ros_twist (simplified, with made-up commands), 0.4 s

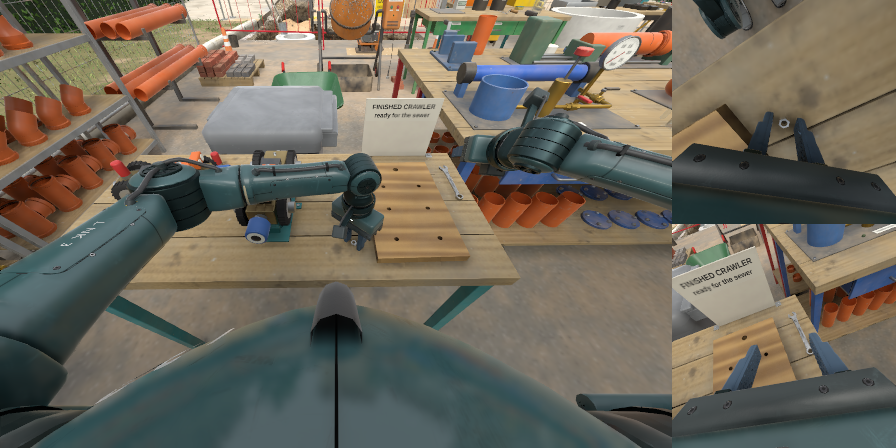R 561 -317 1006, 81 -14 -58, -17 -99 0, 68. L 440 -45 832, 0 0 -100, 65 76 0, 30. Base. Head 0 50. Camera 106 0 1296, 64 0 -77, 0 -100 0

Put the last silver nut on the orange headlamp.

right_twist: {linear: {x: 0.000, y: 0.000, z: 0.000}, angular: {x: 0.00, y: 0.00, z: 0.00}}
right_gripper: {position: 0.068}
left_twist: {linear: {x: 0.001, y: 0.001, z: -0.002}, angular: {x: 0.00, y: 0.00, z: -0.01}}
left_gripper: {position: 0.000}
cmd_vel: {linear: {x: 0.000, y: 0.000}, angular: {z: 0.000}}
head: {pan: 0.00, tilt: 0.00}
